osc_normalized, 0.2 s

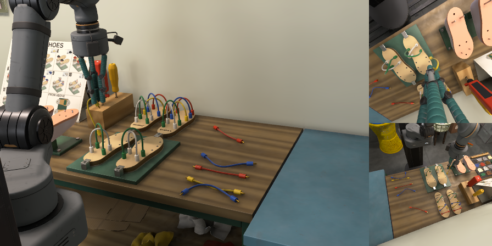R 548 167 169, 0 0 -100, -24 97 0, 14. Base. Camera -460 -629 598, 82 42 -39, 43 -90 -6

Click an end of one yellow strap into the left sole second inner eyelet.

[0.000, 0.000, 0.000, 0.000, 0.000, 0.000, 1.00, 0.000, 0.000, 0.000]
